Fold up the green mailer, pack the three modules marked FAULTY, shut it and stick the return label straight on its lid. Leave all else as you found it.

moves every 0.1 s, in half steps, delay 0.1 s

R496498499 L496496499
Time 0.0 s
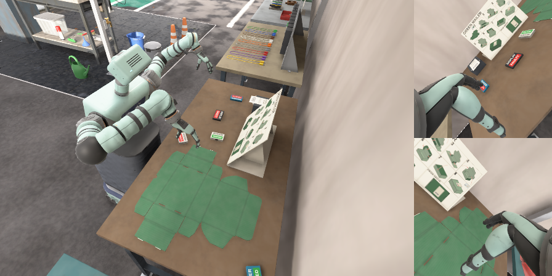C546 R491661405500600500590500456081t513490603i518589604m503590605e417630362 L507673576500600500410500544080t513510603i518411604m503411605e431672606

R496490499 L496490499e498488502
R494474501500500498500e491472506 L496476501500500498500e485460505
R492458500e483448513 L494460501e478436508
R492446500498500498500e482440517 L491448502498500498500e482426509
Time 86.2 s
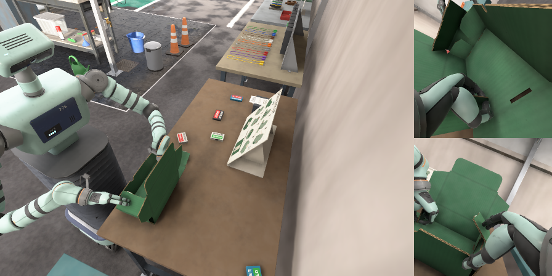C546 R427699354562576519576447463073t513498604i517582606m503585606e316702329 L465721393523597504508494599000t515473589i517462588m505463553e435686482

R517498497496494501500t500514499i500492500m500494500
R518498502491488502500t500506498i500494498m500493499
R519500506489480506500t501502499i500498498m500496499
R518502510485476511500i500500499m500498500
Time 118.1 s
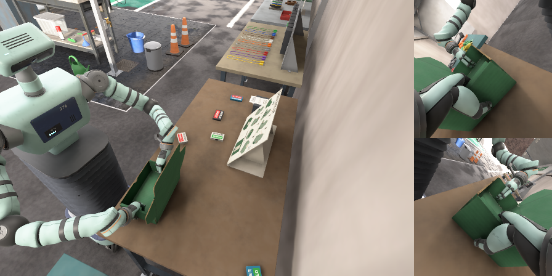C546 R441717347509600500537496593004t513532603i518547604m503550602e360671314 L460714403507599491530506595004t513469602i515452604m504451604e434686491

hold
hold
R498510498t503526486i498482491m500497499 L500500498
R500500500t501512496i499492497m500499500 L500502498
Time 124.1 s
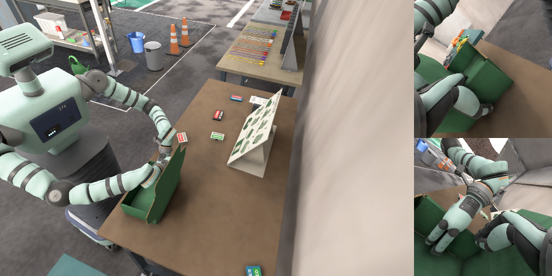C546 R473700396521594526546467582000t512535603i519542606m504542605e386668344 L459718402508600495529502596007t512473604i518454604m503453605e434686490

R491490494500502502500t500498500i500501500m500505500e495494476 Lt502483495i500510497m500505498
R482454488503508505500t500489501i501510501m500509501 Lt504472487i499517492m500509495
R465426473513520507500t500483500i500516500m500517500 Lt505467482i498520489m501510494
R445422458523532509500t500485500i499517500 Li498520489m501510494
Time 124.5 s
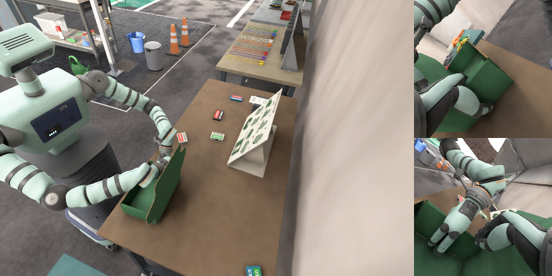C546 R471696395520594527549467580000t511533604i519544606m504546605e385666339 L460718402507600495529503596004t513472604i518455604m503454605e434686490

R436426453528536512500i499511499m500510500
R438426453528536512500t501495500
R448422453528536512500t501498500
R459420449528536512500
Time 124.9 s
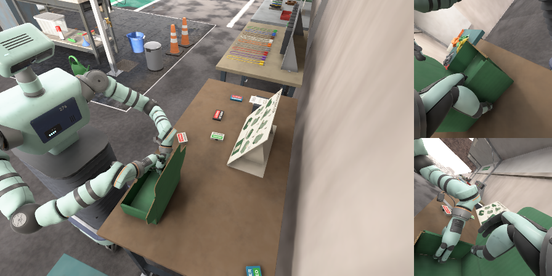C546 R458679386522590538570458558030t511518604i518561605m504561605e372664319 L460718402508600495529503596003t513471604i518456604m504455604e434686490

R476414448528536512500
R490412449528536512500
R500410447528536512500
R507412446529538510500
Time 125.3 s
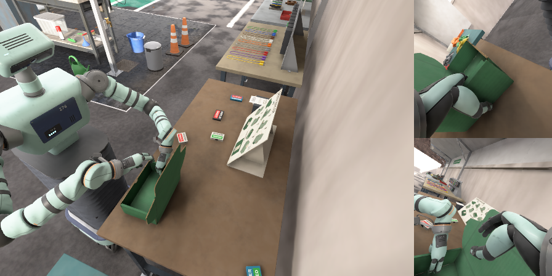C546 R452660375527582550586456526031t512517604i518561605m504561605e362657308 L460718402508600495529503596003t513471604i518456604m504455604e434686490

R520424441529538510500
R536440434528536512500
R555464431528536512500
R568488434525536509500
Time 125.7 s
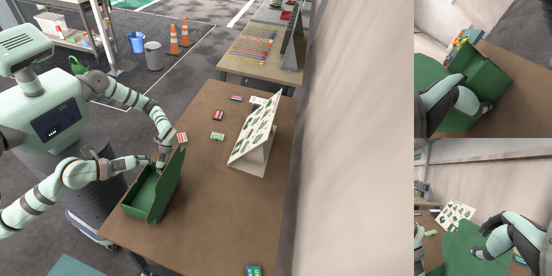C546 R456643361536573558592461491031t512517604i518561605m504561605e359648305 L460718402508600495529502596003t513471604i518456604m504455604e434686490

R564498446517526506500
R551502459507512504500
R529502477
R511502494500502500500
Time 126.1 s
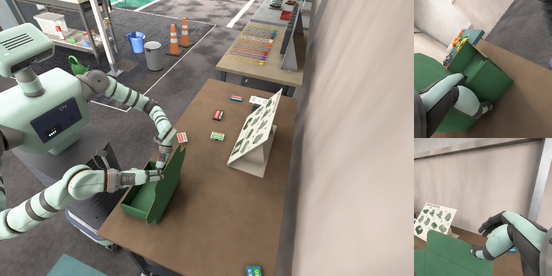C546 R469641349543567561590469470031t512517604i518561605m504561605e364647308 L460718402508600495529502596003t513471604i518456604m504455604e434686490

hold
hold
hold
hold
R502500502
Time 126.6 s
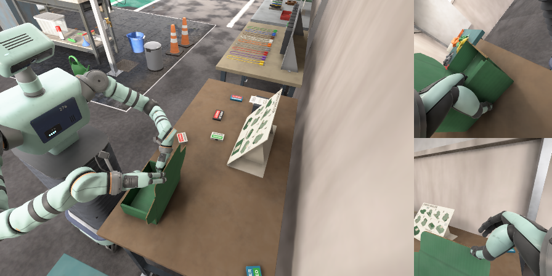C546 R471642348544567560590469469031t512517604i518561605m504561605e365647308 L460718402508600495529502596003t513471604i518456604m504455604e434686490

R504500503
hold
hold
hold
R500512502t501505500i500495500m500495500
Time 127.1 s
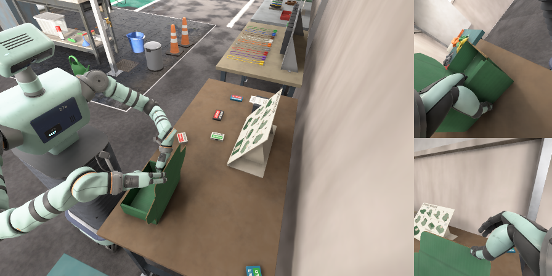C546 R471642348544567560590469469031t512517604i518561605m504561605e365647308 L460718402508600495529502596003t513471604i518456604m504455604e434686490

R500526502
R497536504i500495500m500495500
R497540504t500503500i500495500m500495500
R497530504499500496500t500503500i500495500m500495500
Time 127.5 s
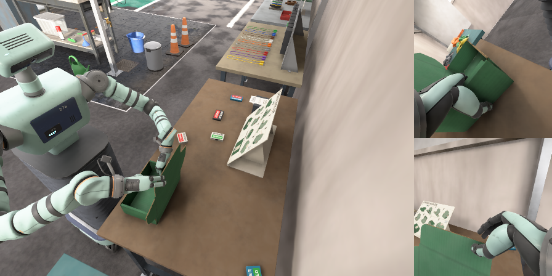C546 R470648348544567560590469469021t513522604i518556605m504556605e364650308 L460718402508600495529502596003t513471604i518456604m504455604e434686490

R500516502497500493500i500495500m500494500
R500506502496500491500t500503500i500495500m500494500
R500502502496500487500t500503500i500495500m500494500
R500500502496500487500t500504501i500494500m500494500
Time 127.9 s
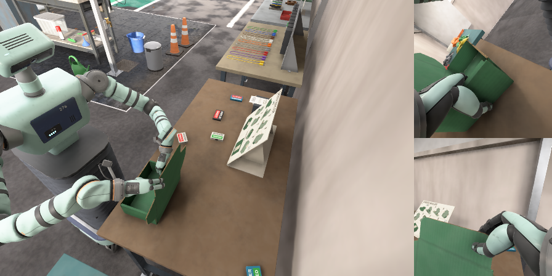C546 R470652348548565559588463470012t513525604i518550606m504549606e362655308 L460718402508600495529502596003t513471604i518456604m504455604e434686490

R500500502496500487500i500494500m500494500
R500500502495500487500t500505500i500494500
R498500502495500487500t500507499
R489502506493500482500t500509497i499494497m500498498
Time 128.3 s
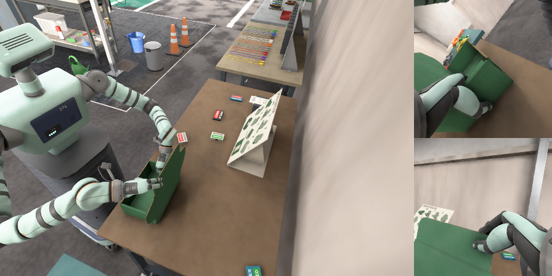C546 R470652348554562556583453471004t513528605i518546606m504543606e361659309 L460718402508600495529502596003t513471604i518456604m504455604e434686490

R480506510493500476500t502522491i498484492m500494496
R482512507491500472500t503532483i497477487m501490494
R493520505489500471500t503533481i497476486m501491494
R502530502490500469500t502531482i497475486
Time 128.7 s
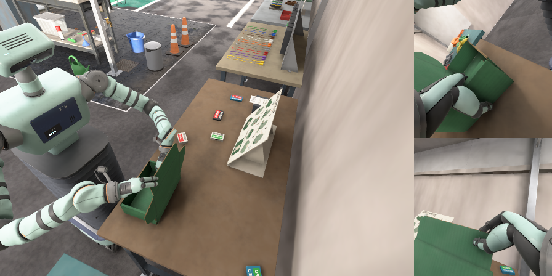C546 R467653350565554553573437475000t515533604i519545605m502539603e356667310 L460718402508600495529502596003t513471604i517456604m504455604e434686490

R506540501488502467500t501529483m502492495
R508550500489502465500t501528483i497475486
R513556498488500467500t501526484
R515558497488502469500
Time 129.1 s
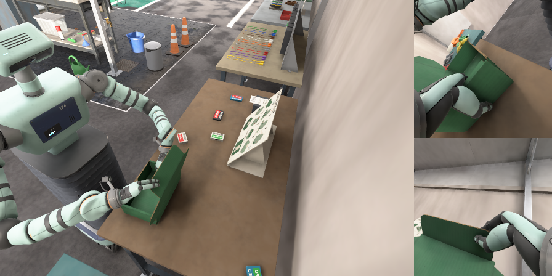C546 R467658349578540549554418481000t517537602i518546606m504545605e353677314 L460718402508600495529503596003t512471604i517456604m504455604e434686490

R515554499489502471500
R515550499491500474500t502528483i497477487m500485492
R513542498492500478500i498479489m500484492
R508528500494500489500t505530482m500483491
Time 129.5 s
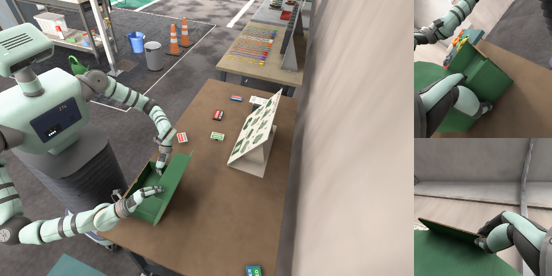C546 R470667349586524546533407487000t513534603i518543605m504547606e354682318 L460718402508600495529502596003t512471604i517456604m504455604e434686490

R504516501
hold
hold
hold
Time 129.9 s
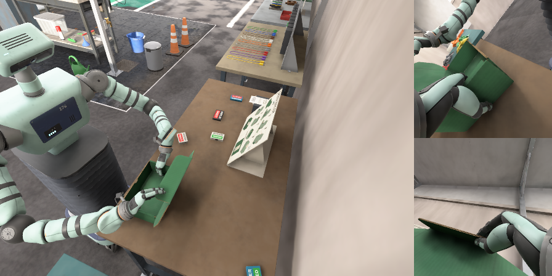C546 R470669348587521545529405489000t513534603i517543605m504548607e355683320 L460718402508600495529503596003t512471604i517456604m504455604e434686490

Rt504520491i499487495m500488495 L500508500t503479492i499512495m500506497
R500508500t501504499i500498499m500498499 L498500498t500496499i500502499m500501499
R489502496t500499500i501501500m500501500 L498496498t500501500i500499500m500499500
R476494489t501499500i501501500m500501500 L500490498t500501500i501498500m500498500
R461484480496498509500t500498499i500501499m500501499 L498478500t500501499i500498500m500498500
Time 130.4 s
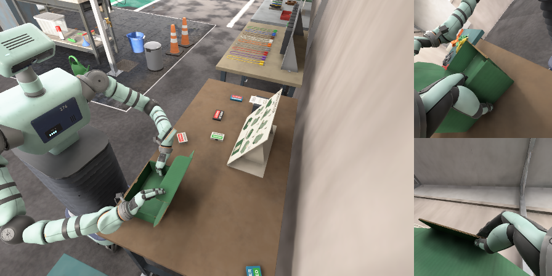C546 R470669348586522545530405489002t512533604i517546606m504550607e354683319 L460717402508600496529502596006t512473604i517455604m504454604e434686490

R452478474493496517500t500497500i500501499m500501499 L496464499t500502499i500497500m500498500
R451476472488492528500t500492500i500509499m500505498 L496444499t500506500i500491501m500492501
R454478474484488538500t500487501i500514498m500511498 L498428500t500507501i500488501m500490501
R456478477481488543500t500485501i500518498m500513497 L500412502t500504501i500488501m500490500e529458498
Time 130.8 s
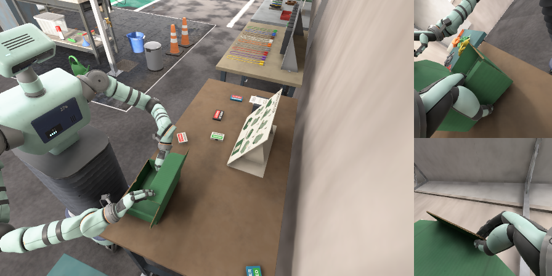C546 R461666343581535546542409495010t512530603i517551606m504554607e345675309 L460710402508600496529501596013t512476603i517450604m504449605e437682490

R456478477479488545500i500515498m499512498 L498402510i500494500m500494499e531452500
R456478477481488543500i500510499m499504500 L494408531i500499500m499497499e524450521
R458480475484492538500i500500501m500499501 L491418553t501500500i500502500m499500500
R471484482489496522500i500494501m500496501 L490432571m500502500
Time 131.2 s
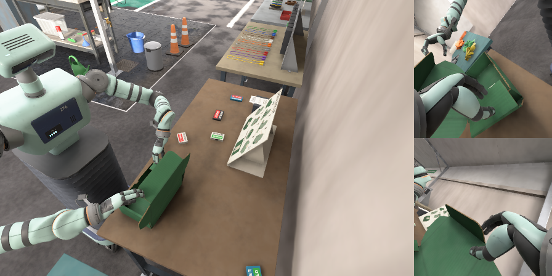C546 R451663339561565546568427512041t512516604i517570604m503568604e340639296 L459690405509600496528501596028t512480604i518440605m504439605e443672493

R489492494496498509500i500493501 L488444579
R498498502i500496501 L488456571
L491466555
L496482530
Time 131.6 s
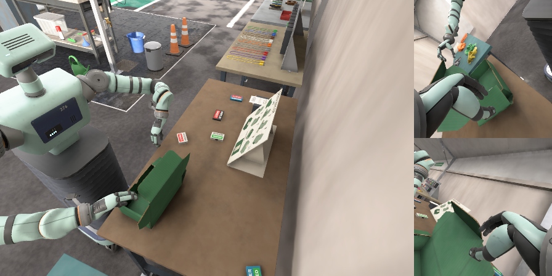C546 R447661336553572544575435516037t512514604i517565605m503564605e339625296 L457677420509599496529502596026t513480604i518441605m504441605e442662507

L498494510
hold
hold
hold
L498498502
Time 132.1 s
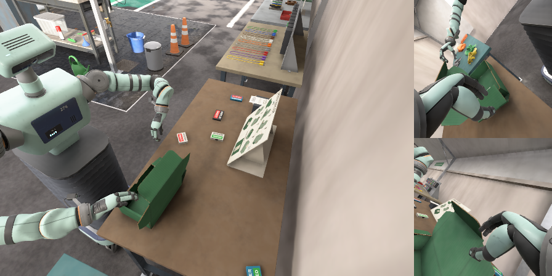C546 R447661336553573544575436516037t512514604i517564606m503564605e339625296 L457675424508600496529502596026t513480604i518442605m504441605e441659511

R496496501 L497498504
R494496501 L497498504
hold
hold
hold
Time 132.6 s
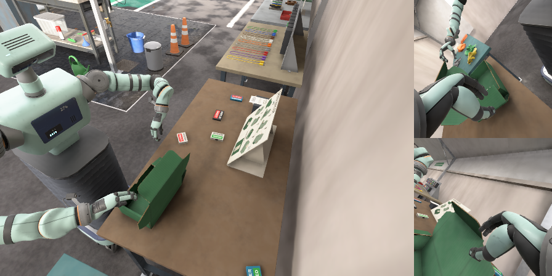C546 R447661336553573544575435516037t512514604i517564606m503564605e338625296 L456675424508600496529502596026t513480604i518442605m504441605e441659511

R472500509t500504500i500494500m500495500 L521516496484504509500t500506500i500494500m500495500e488544489
R449508520498500502500 L544534493466508518500t500511500i500489500m500489500
R457530542485498511500t500504500i500494500m500495500 L551542492459510520500t500515500i500486500m500486500
R479552565473494521500t500504500i500494500m500495500 L553544492459510520500t500511500
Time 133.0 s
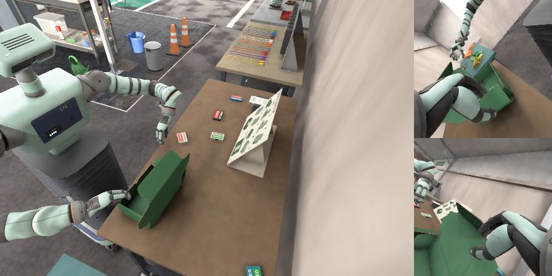C546 R440663339552574542576437518029t512517604i517559606m503559605e333626295 L463680423499598479532520593040t513487604i518434605m504434605e438668510

R505562575466494526500t500504500i500494500m500495500 L555548493459508520500i500494500
R523568576464494527500t500504500i500494500m500495500 L551550490460508518500
R530570573464494529500t500504500i500494500m500495500 L535558489460508518500
R529574567465494530500t500504500i500494500m500495500 L517562487462508519500
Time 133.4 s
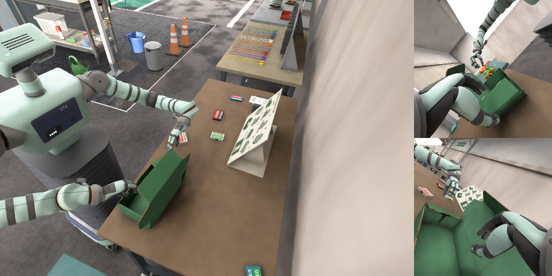C546 R442679354534591523585460535019t513522604i517552606m503554605e346621299 L473691419481585451532552579056t513495604i518426605m504426605e434680501

R528580553466494528500t500504500i500494500m500495500 L502560488475506511500
R527588538466496528500t500504500i500493500m500495500 L494550489489502504500
R528594524466496528500t500504500i500494499m500495500 L493526493
R528592514467494524500t500505500m500495500 L494506499
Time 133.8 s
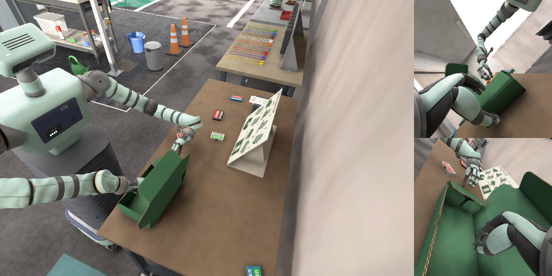C546 R448699364512599499589490545008t513526604i517545606m503548605e372614315 L474703416473574439530567568056t513495604i518426605m504426605e432688492

R523578509479496512500t500505500m500495500
R515562507493500503500t500505500 L498496500
R506550501t500505500
R498536498t500505500 L496496497500500500500
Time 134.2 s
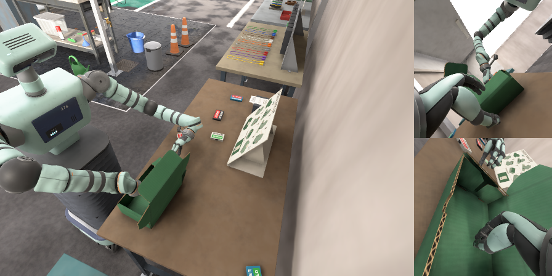C546 R453715365503599487588503547000t513531605i517542605m503542605e386618331 L474704417473574439530567568056t513495604i518426605m504426605e431688492

R496518499
Rt501511496i500495498m500496498
Rt503523489i499485494m501492496
R498514500t505534480i498478488m501489493
